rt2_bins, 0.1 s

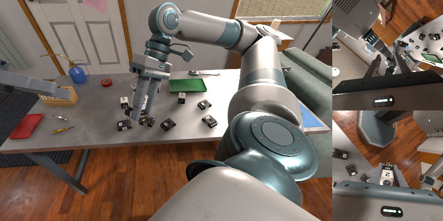R 361 -243 198, -9 53 -84, -9 84 54, 39. L 468 -104 316, -78 -59 -22, 50 -37 -78, 51. Camera 108 -64 524, 46 -53 -71, -76 -65 0

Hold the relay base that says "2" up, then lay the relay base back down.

0 125 116 120 120 130 116 196 128 136 130 135 125 133 153
